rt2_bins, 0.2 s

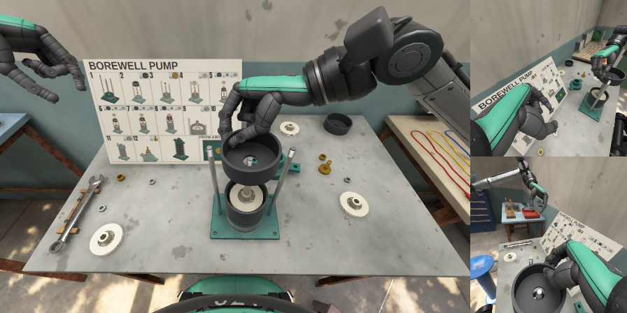R 334 4 257, -29 46 -84, 66 73 17, 0, tips 16 45 121, 22 56 124, 6 54 123, -10 43 56, -22 42 51. L 404 287 309, -32 -44 -84, -82 58 1, 16, tips 15 -25 124, 16 -69 126, 6 -43 74, -10 -40 66, -22 -40 59. Base. Head 0 45. Camera 124 0 473, 63 0 -78, 0 -100 0

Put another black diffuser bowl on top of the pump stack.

0 128 128 98 129 128 129 255 128 128 128 128 128 128 128 128 128 128 128 128 128 128 128 128 128 128 128 128 128 213 128 128 128 128 128 128 128 128 128 128 128 128 128 128 128 128 128 128 128 128
